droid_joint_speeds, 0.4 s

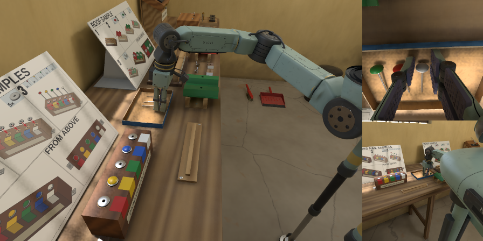R joints 44 99 -80 91 -85 94 -147, 793 34 24, 11 3 -99, -27 96 0, 24. Torso joints 577. Base. Camera 438 604 479, 34 -71 -62, -90 -44 1

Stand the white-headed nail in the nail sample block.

[0.00, 0.00, 0.00, 0.00, 0.00, 0.00, 0.01, 1.00, 0.000, 0.000, 0.000, 0.000]
